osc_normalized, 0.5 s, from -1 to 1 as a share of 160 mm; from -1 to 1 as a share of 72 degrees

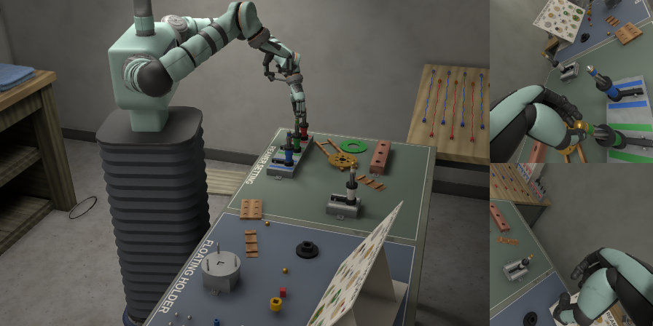R 455 -332 1393, 0 0 -100, 100 0 0, 14, tips 14 21 91, 14 58 92, 5 36 62. L 505 113 1080, 0 2 -100, -46 89 2, 11, tips 12 -27 104, 20 -51 106, 5 -50 105. Base. Camera 509 -1816 1952, -9 87 -49, 100 9 -3

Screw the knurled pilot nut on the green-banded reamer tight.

[0.004, -0.004, -0.002, 0.000, 0.000, 0.000, 0.64, 0.000, 0.000, 0.000, 0.000, 0.000, 0.000, 0.000, 0.000, 0.000, 0.000, -0.011, -0.001, -0.002, 0.000, 0.734, 0.56, -0.002, 0.008, 0.000, 0.001, -0.020, 0.000, 0.000, -0.031, 0.001, 0.000, 0.000, 0.000]
